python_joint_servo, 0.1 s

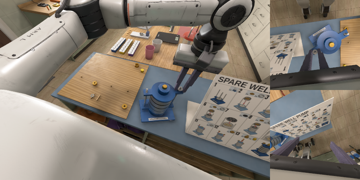R joints 147 70 -115 100 -66 115 -119, 361 -399 1201, 0 0 -100, -48 -88 0, 128. L joints 97 4 -88 82 96 -94 -99, 441 -44 1023, 0 0 -100, -6 100 0, 21. Torso joints 400. Base. Head 23 54. Camera 137 28 1359, 54 23 -81, 39 -92 0
right.servo_j([2.565, 1.218, -2.000, 1.752, -1.143, 2.015, -2.085])
right.gripper.move(0.128)
left.servo_j([1.688, 0.073, -1.534, 1.424, 1.681, -1.635, -1.720])
left.gripper.move(0.021)
torso.move(0.400)
base.move(0.000, 0.000, 0.000)
head.move(0.398, 0.950)

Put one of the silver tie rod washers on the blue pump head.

left.servo_j([1.679, 0.074, -1.538, 1.428, 1.673, -1.627, -1.719])
left.gripper.move(0.012)
head.move(0.397, 0.948)
